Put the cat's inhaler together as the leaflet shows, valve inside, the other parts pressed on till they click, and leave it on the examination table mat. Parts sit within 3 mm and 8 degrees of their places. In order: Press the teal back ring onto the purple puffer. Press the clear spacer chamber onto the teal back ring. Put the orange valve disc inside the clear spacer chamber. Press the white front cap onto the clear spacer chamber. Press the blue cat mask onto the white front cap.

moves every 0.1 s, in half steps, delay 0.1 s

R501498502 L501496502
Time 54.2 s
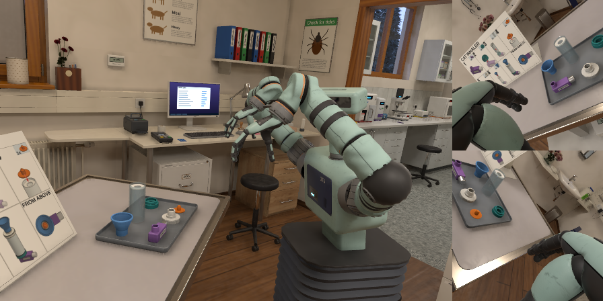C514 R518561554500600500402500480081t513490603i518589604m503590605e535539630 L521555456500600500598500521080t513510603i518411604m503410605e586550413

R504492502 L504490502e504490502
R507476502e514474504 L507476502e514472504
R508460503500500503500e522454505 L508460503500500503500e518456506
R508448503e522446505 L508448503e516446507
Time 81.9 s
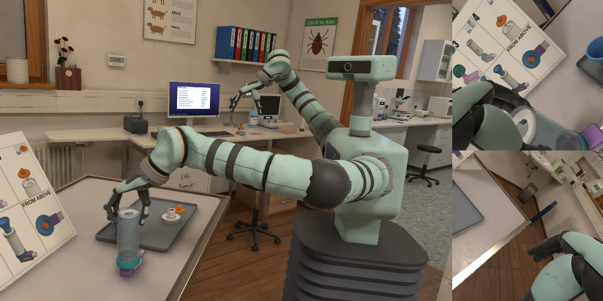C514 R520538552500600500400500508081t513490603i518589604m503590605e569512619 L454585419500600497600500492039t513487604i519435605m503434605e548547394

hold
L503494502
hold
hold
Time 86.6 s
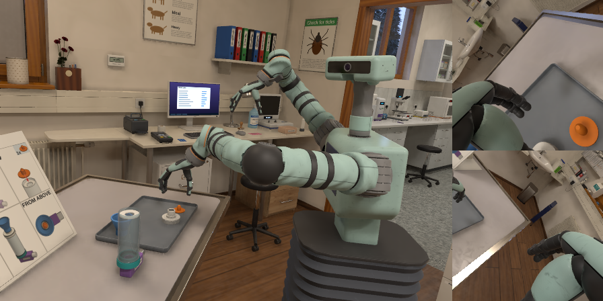C514 R520538552500600500400500508081t513490603i518589604m503590605e569512619 L470598498500600499599500484063t513499605i517423605m503422606e524549425

L510510533
L506504513
L503498502
hold
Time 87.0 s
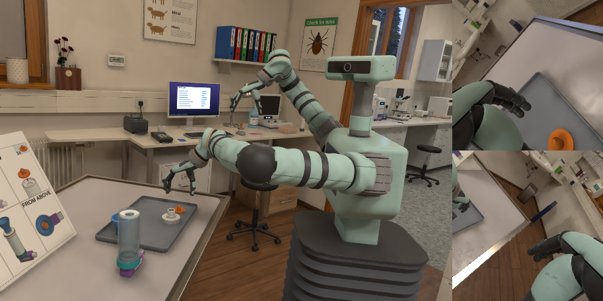C514 R520538552500600500400500508081t513490603i518589604m503590605e569512619 L471600505500600500599500484063t513499605i517423605m503422606e522551431

hold
hold
hold
L501498498
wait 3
L502506497t500495500i500506500m500505500
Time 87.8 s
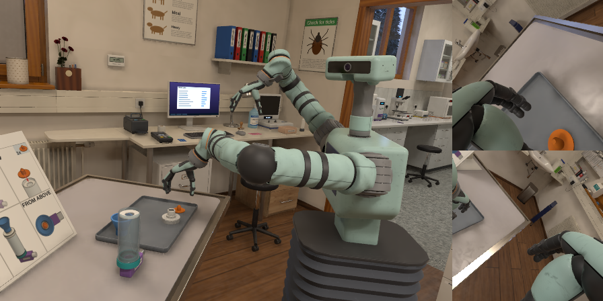C514 R520538552500600500400500508081t513490603i518589604m503590605e569512619 L471600505500600500599500484063t513499605i517423605m503422606e522551431

L502516497t500490500i500511500m500511500
L502528497t500489500i500512500m500512500
L503538495t500489500i500512500m500512500
L502538497t500490500i500505500m500506500
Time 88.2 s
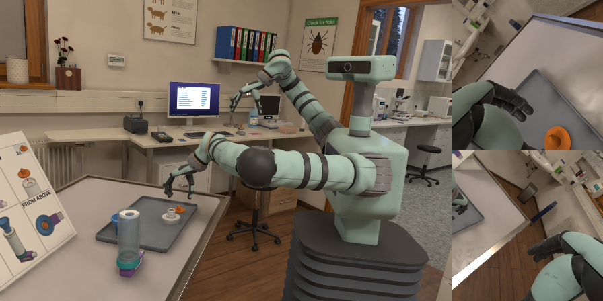C514 R520538552500600500400500508081t513490603i518589604m503590605e569512619 L471604504500600500599500484046t513491605i517433605m503432606e522554431

L503532499t500497500i500505500m500506500
L503522499t500497500
L503516499t500498499i500503499m500502499
Lt500489498i500508499m501504499
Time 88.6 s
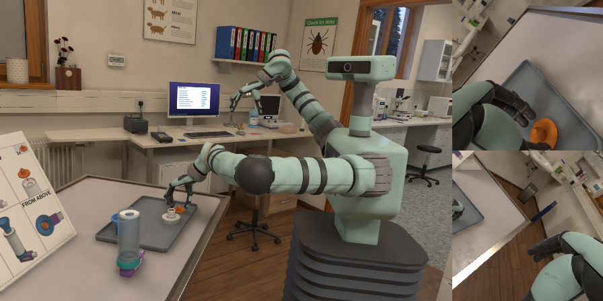C514 R520538552500600500400500508081t513490603i518589604m503590605e569512619 L471612504500600500599500484031t513483605i517440605m503440606e522558431

Lt500498500i500501500m500501500
Li500498500m500499500
Lt500504501i500496501
Lt500499500i500502500m500503500
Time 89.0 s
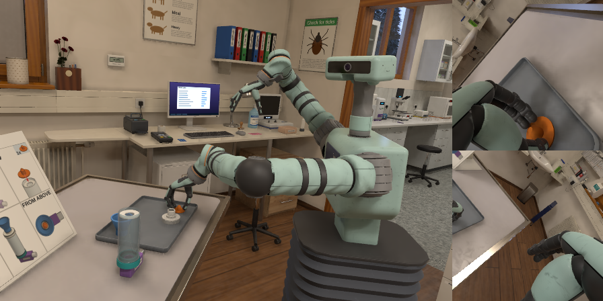C514 R520538552500600500400500508081t513490603i518589604m503590605e569512619 L471613504500600500599500484024t513479604i517443605m503442605e522559431

Lt500495500i500504500m500505500
Li500505500
Lt500495500i500504500m500505500
Lt500496500i500504500m500505500
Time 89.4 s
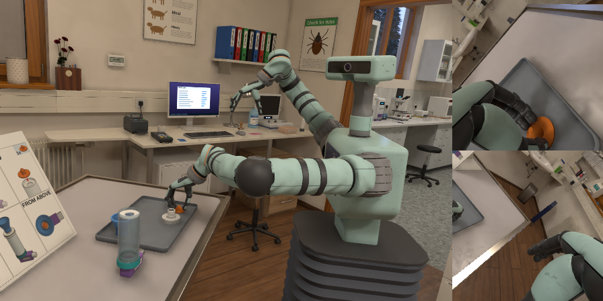C514 R520538552500600500400500508081t513490603i518589604m503590605e569512619 L471613504500600500599500484019t513476604i517445605m503445605e522559431

Lt500496500i500505500m500505500
Lt500496500i500505500m500505500
Lt500496500i500505500m500505500
Lt499500500i501500500m500505500
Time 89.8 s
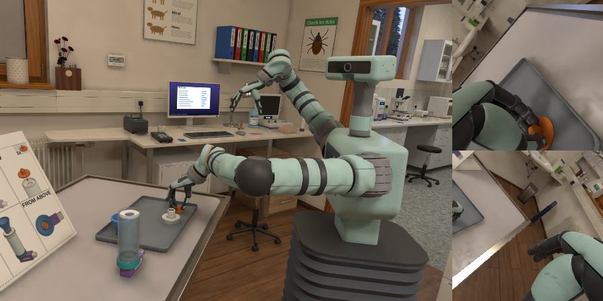C514 R520538552500600500400500508081t513490603i518589604m503590605e569512619 L471613504500600500599500484009t513472605i517450606m503451605e522559431

Lt500497499i500503499m500501499
Lt500491497i500506498m500501499
Lt501488496m500501498
Lm500502499
L501486498t501490497i499506498m501504498
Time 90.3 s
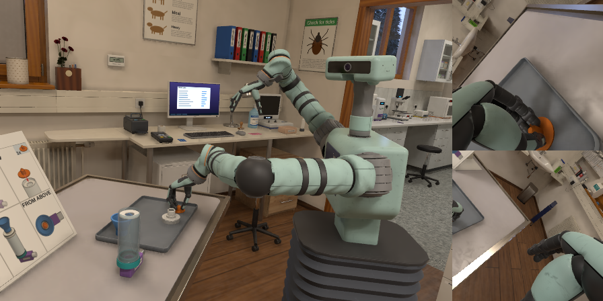C514 R520538552500600500400500508081t513490603i518589604m503590605e569512619 L471613504500600500599500484007t513471604i518452605m503452605e522559431

L502472497
L500454488
L498440477e508464481
L494434458500498500500e513460468
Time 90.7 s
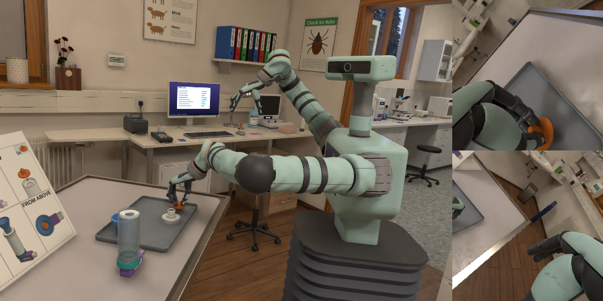C514 R520538552500600500400500508081t513490603i518589604m503590605e569512619 L471609504500600500599500484006t513470604i518451605m504452605e522556430

L493436438e519462460
L488442426500498500500t501490497i500507497e523470453
L486448422500498500500t501489496i500508497e526482448
L486456419498498499500t501488496m500505498e526488452
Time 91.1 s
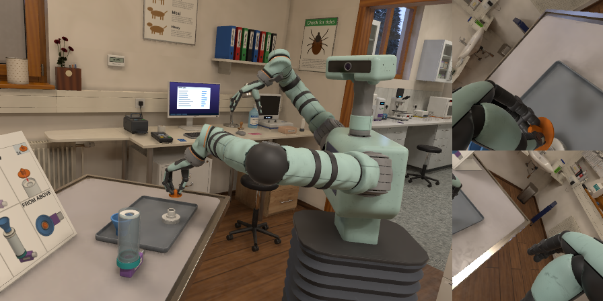C514 R520538552500600500400500508081t513490603i518589604m503590605e569511619 L469594491500600500599500485006t513470604i518451605m504452605e527547420

L487456418498496499500t502487496i499508497e530484453
L487456418
L487462418
L486464415500498500500i499509497
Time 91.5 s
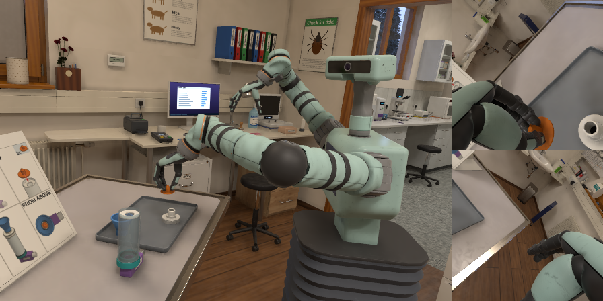C514 R520538552500600500400500508081t513490603i518589604m503590605e569512619 L465585473500600500599500487005t513470604i518452605m504452605e533544410

L486466415
L484466414499496502500
L484466414
L486468415498498499500
